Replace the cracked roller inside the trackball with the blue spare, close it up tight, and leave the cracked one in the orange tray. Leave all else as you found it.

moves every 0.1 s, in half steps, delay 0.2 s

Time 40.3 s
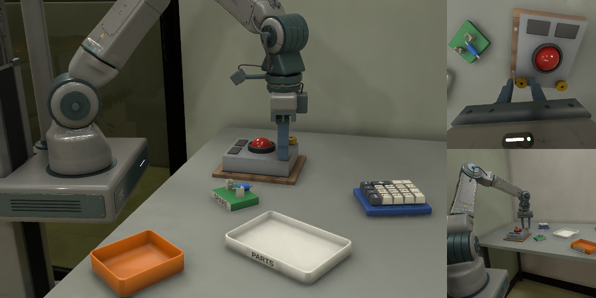C519 R528586481500600500522500598035e475494543

R500502500500522500500
hold
hold
hold
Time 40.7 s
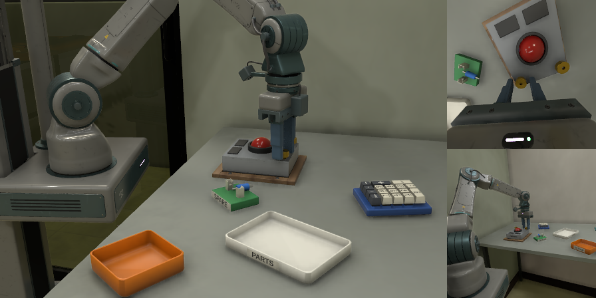C519 R529586481500600500558500581035e478497547

R500498500500500500465
hold
R500500500
hold
R500500500500486500500
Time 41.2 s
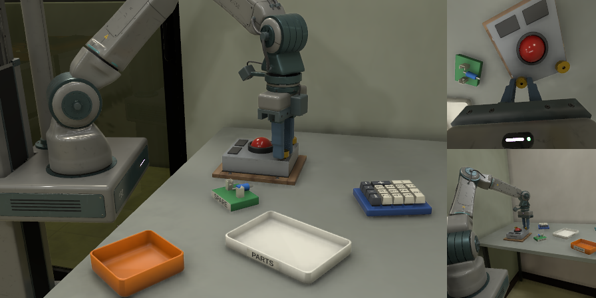C519 R528586481500600500558500581023e478497547

R500500500500460500500
R500500500500434500500
R500500500498412500500
R500500500498400500500
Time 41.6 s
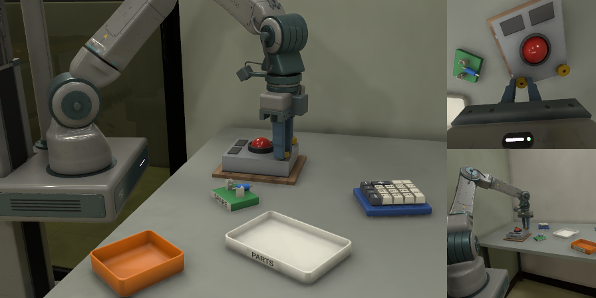C519 R528586481500600500547500588023e477496546

R500500500498396500500
R500500500498394500500
R500500500498394498500
R500500498498394498500
